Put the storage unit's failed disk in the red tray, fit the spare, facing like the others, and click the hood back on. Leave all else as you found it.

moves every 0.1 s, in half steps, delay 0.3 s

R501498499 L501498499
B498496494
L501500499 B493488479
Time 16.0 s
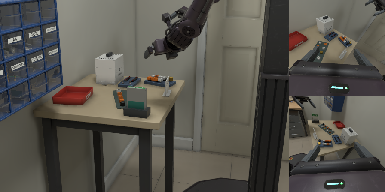C518 R538563697434538435425471560110e609461735 L514573582474545586594492532110e553482480

B488478463
B485473454
R512502511 B486474457
B490482470
hold
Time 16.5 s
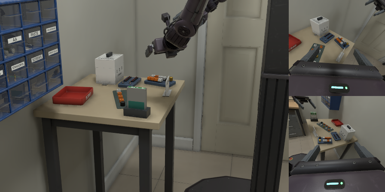C518 R554562709428539442431471567110e628461741 L518573597483545588597492523110e548482492

hold
L488504484
hold
hold
hold
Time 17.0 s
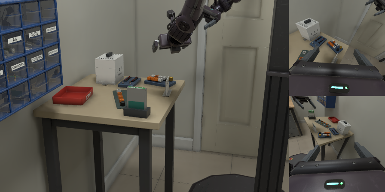C518 R562562714425539446435471570110e639461743 L521574604488545589598491518110e545481499

hold
hold
hold
hold
R484500497500502500460 L490500505500498500460
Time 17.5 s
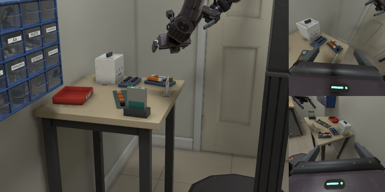C518 R564563716425538446435471570110e639461743 L523573606488545588598492518110e545482499

R467500497500504497500 L478498518499494499460
R445502496500508494500 L461498532494488497460
R422504494498512493500 L447500544493484496500
R405506492497516492500 L440500551493482496460
R399506490497516492500 L443500548493482496460
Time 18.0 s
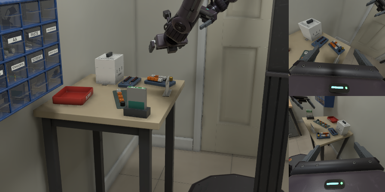C518 R554563715424540449437474573086e640464743 L515573611482547586596491525099e548487499

R399504487500516492500 L458500538496484496460
R399504487500518492500 L477500525497490497460
R399506484498520490500 L491498510497494500473
R401508481497520489500 L499498501
R402506477497520489500 L503500497500500500500
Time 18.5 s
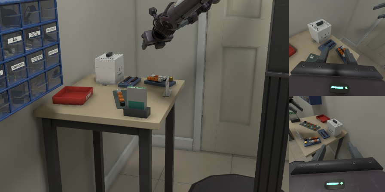C518 R525565712420545461448480583070e643485741 L504574622473552581592489538028e553505503

R402508474498520487500
R404508470498522487500
R405508465498524487500 L501498499
R410510459496526486500
R415510453496526486500
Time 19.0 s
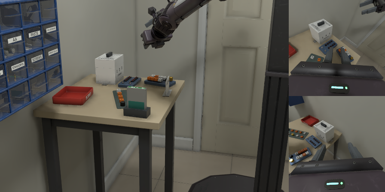C518 R499568707419552474462487592070e629513735 L503574622472552581592489538023e553506504

R419510446496528486500
R427512440495532485500
R440514432496532483500
R454514426496532483500
R469512421496532483500
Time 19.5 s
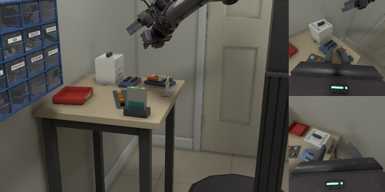C518 R475571693422562492487495599070e604529721 L503574622472552581592489538023e553506503

R483512417493532483500
R497510417495530485500
R509510422496528486500
R512506441498520490500
R512504463498512493500
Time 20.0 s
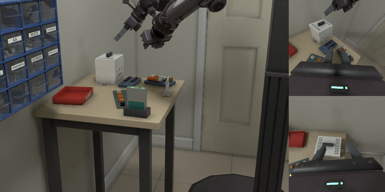C518 R467575670434574511516500599070e584534703 L503574622472552581592489538023e553505503

R509502484
R504500496500502500500
R503498503
hold
hold
